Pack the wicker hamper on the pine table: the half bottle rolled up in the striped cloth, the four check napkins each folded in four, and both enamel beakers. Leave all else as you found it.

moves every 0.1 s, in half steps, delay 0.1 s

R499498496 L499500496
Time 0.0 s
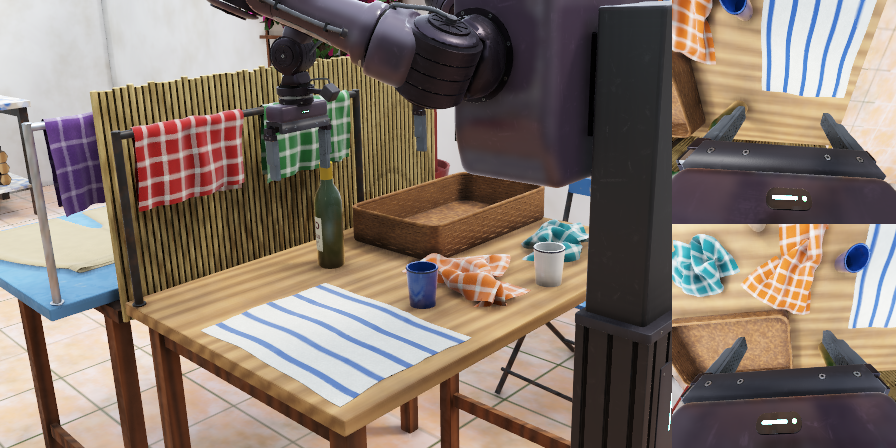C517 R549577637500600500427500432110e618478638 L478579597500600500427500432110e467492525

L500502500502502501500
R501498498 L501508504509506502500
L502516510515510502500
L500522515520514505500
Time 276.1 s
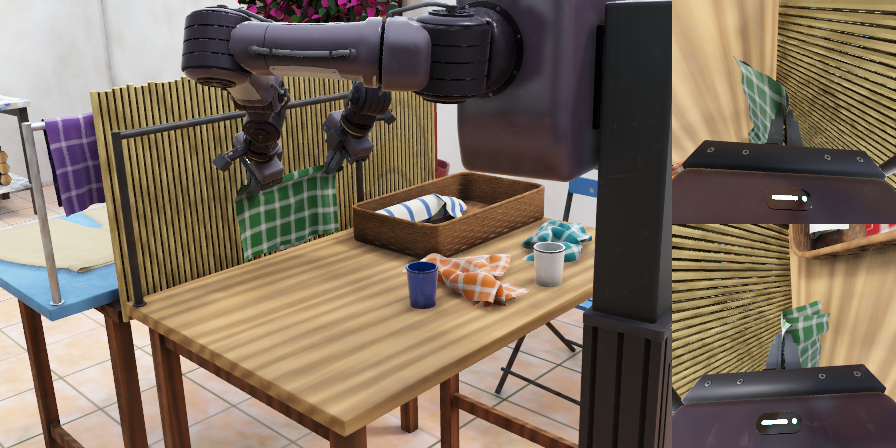C517 R488593655457577547553564444002e582507649 L451593621478574563448436557002e461513506

R488520503 L485520500
R496508501 L495508497498500499500
R502500500500500500500
hold
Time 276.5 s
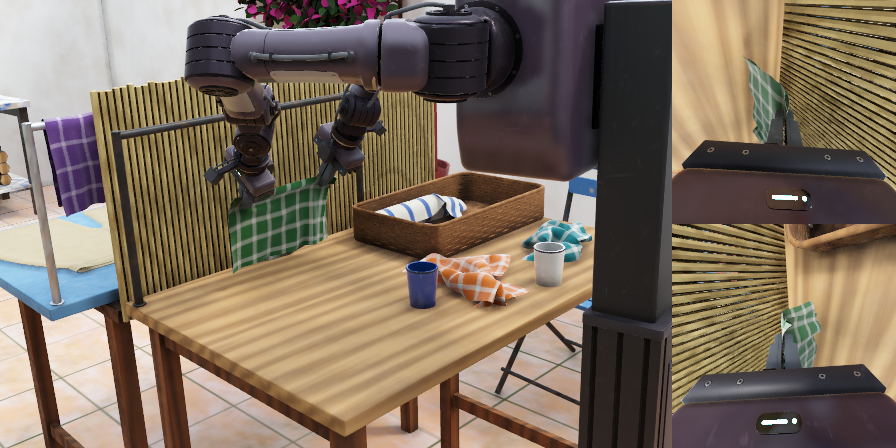C517 R485598656458579545554562443002e578510648 L448599621479576561446439558002e461516508

hold
hold
R504504499 L500506498
R506512499 L501512496
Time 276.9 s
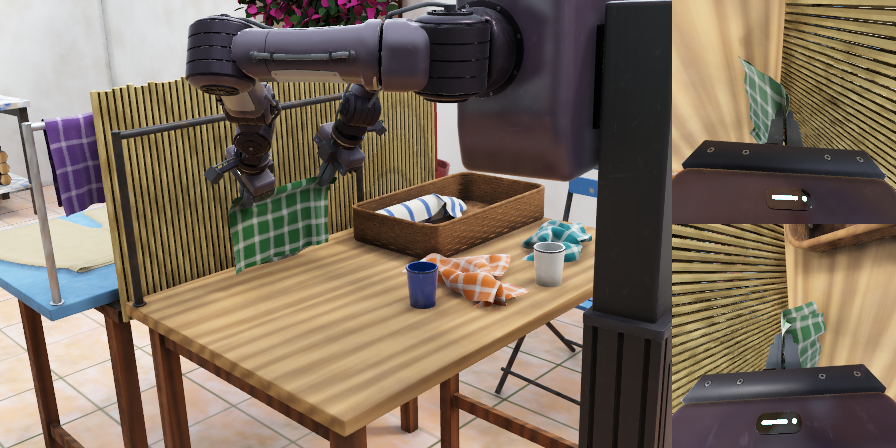C517 R485598656458579545554562443002e578510648 L448599621479576561446439558002e462516508

R509522496 L505522495500500502500
R511530495 L506528492e500514508
R513532493 L507530488e500510506
R515530488500502500500 L511528485
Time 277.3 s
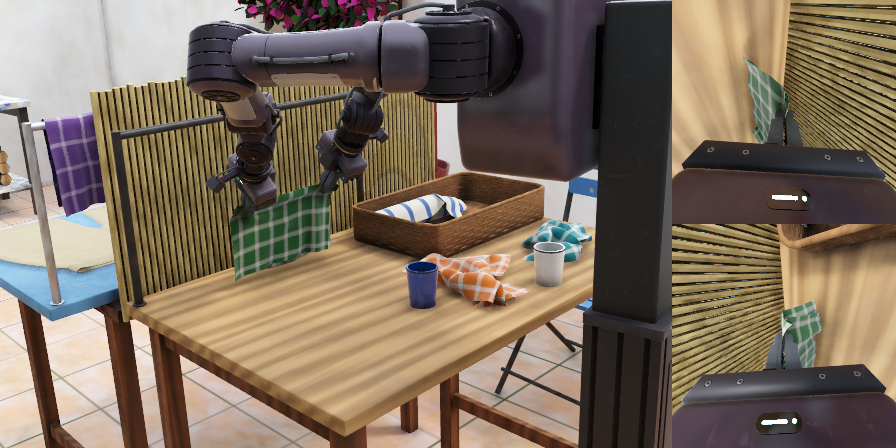C517 R486603655458579545554562443002e578512648 L448603620479576561447438558002e462518509

R518526483 L513526480
R522524480500500500500 L517524477
R524524479 L519524477
R522524480 L519524477
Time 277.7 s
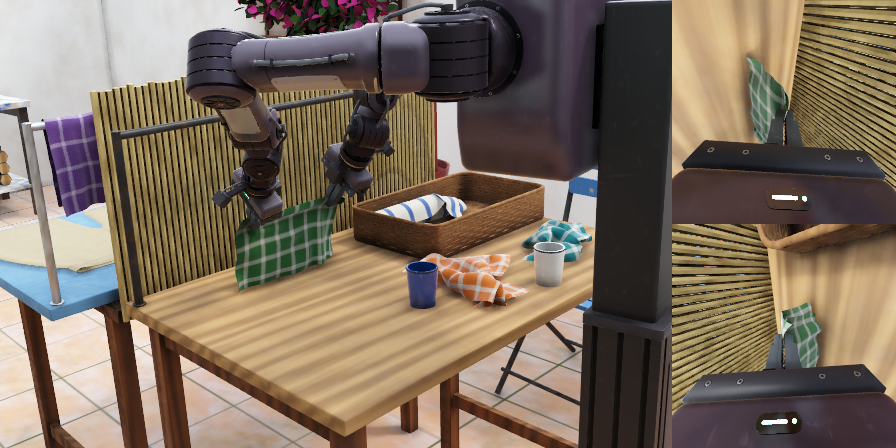C517 R489610652458579545553562442002e578515649 L451610617479576561447438558002e461520507

R522526482e495510497 L519524477
R522526480e491508498 L517526477
R522524480 L519526477500498500500
R524524479 L519524477
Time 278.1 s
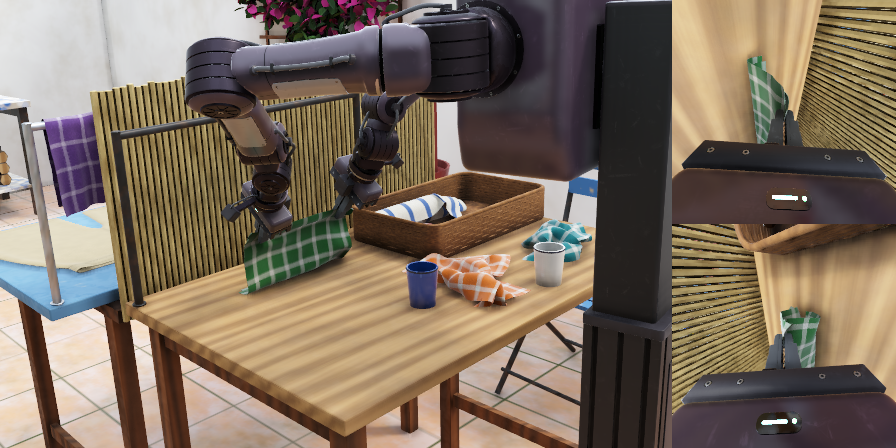C517 R493615648458579545553562442002e578517649 L456615613479576561447438558002e461523505

R522524480 L519524477
R522524480 L519524477e501512496
R524524479 L519524477e501510498
R524526479 L517524477e501512498
